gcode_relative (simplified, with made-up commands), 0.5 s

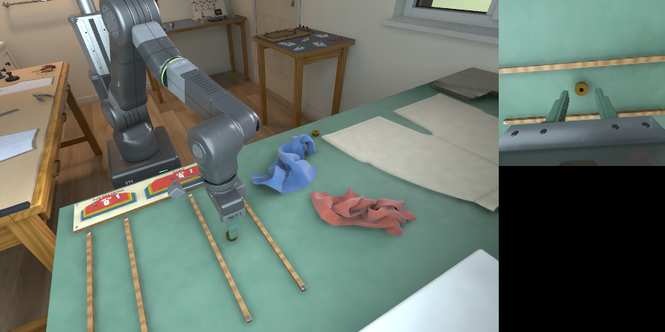R 667 152 828, 0 0 -100, -100 -3 0, 44. Base. Camera 1059 56 1302, -73 30 -61, 43 90 -8

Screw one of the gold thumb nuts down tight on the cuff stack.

G91 G1 X0.4 Y2.8 Z-33.6 A-0.4 B-0.2 C3.3 S43.8
